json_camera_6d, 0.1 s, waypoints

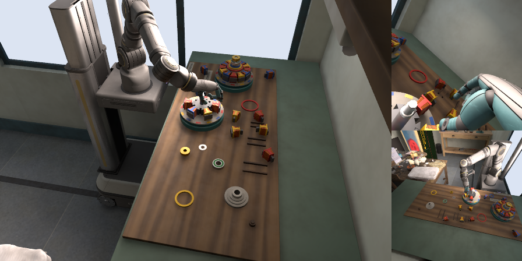R 60 -104 1016, 27 58 77, 96 -15 -23, 26, tips 13 13 104, 13 66 106, 5 36 61. Base. Camera 765, 0 -72 -69
{"arm": {"position": [0.060, -0.104, 1.016], "rotation": [0.019, -0.802, 0.596, 0.963, -0.146, -0.227], "gripper": 0.026, "thumb": [0.013, 0.013, 0.104], "index": [0.013, 0.066, 0.106], "middle": [0.005, 0.036, 0.061]}, "base": [0.000, 0.000, 0.000]}

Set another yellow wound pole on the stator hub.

{"arm": {"position": [0.121, -0.056, 1.008], "rotation": [-0.024, -0.723, 0.691, 0.964, -0.201, -0.176], "gripper": 0.026, "thumb": [0.012, 0.012, 0.105], "index": [0.012, 0.067, 0.106], "middle": [0.005, 0.037, 0.062]}, "base": [0.000, -0.001, 0.000]}
